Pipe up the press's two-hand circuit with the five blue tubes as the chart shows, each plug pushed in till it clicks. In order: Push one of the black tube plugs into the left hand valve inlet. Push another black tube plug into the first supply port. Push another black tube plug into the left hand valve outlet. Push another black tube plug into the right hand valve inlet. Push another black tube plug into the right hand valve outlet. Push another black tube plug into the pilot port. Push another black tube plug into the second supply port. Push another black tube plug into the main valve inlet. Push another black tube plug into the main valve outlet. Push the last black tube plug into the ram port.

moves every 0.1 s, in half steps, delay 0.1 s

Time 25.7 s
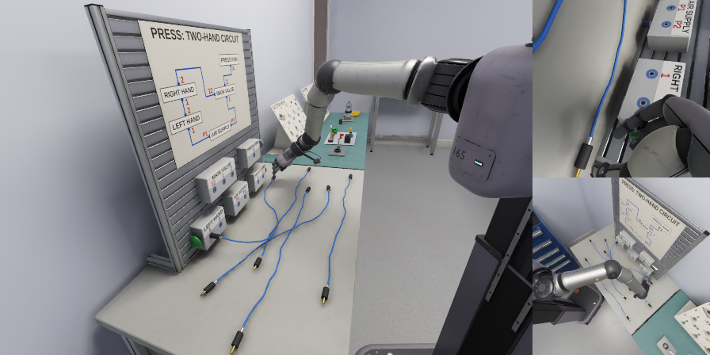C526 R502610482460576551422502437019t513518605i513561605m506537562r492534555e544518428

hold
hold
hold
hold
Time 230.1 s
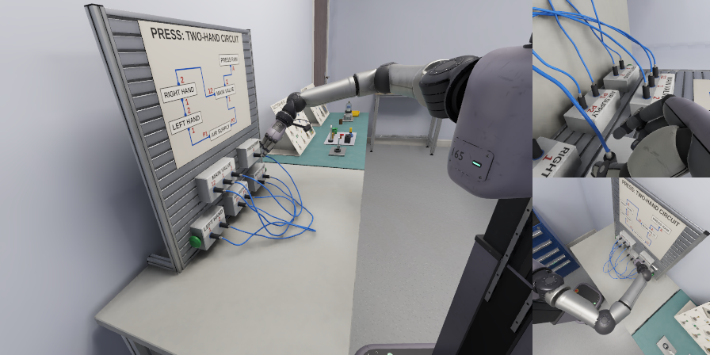C526 R495575451449583520463500407022t513516604i513564605m505537560r492533555e593522450

R635434561e606432481
R635436574i500499500
R621444572
R601454562t500501500
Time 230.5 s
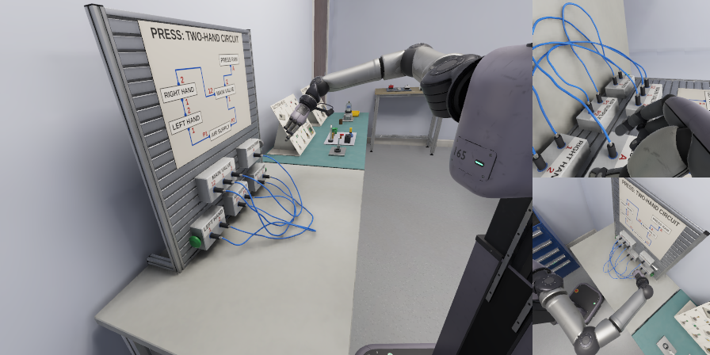C526 R517564462449583521463500407026t512512605i513566605m505537562r492534556e610511448

R575466547
R551476532
R528486517
hold
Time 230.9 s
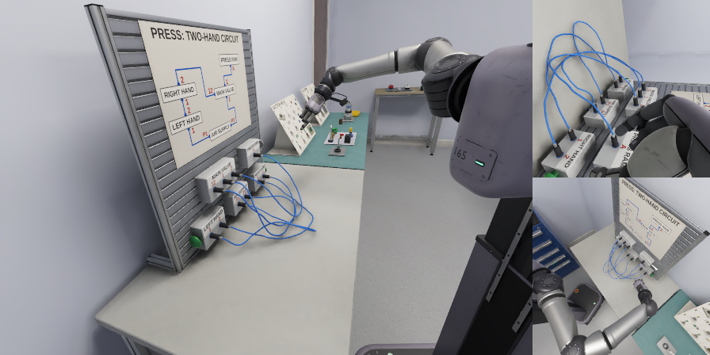C526 R530559469448583520463500407026t513513605i513566605m505537562r492534556e619508444

R503498500
hold
hold
hold
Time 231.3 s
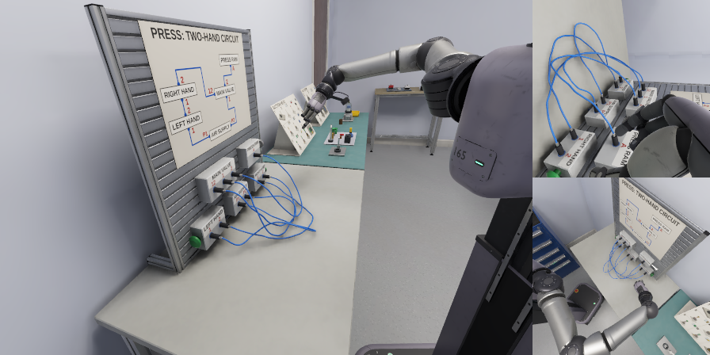C526 R531558470449583520463500407025t513513605i513566605m505537562r492534556e620508444

hold
R498500497
hold
hold
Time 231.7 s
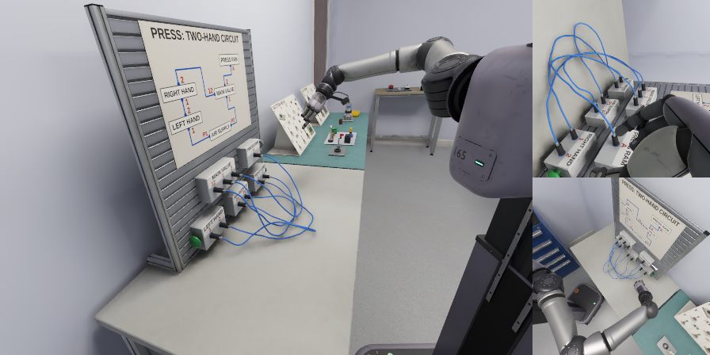C526 R531558470449583520463500407025t513513605i513566605m505537562r492534556e620508444

hold
hold
hold
hold
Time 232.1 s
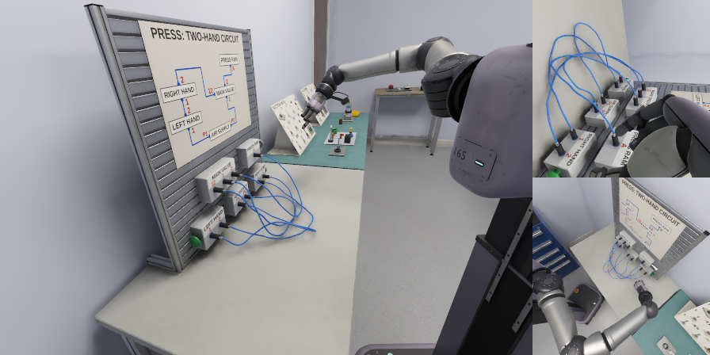C526 R531558470449583520463500407025t513513605i513566605m505537562r492534556e620508444

done
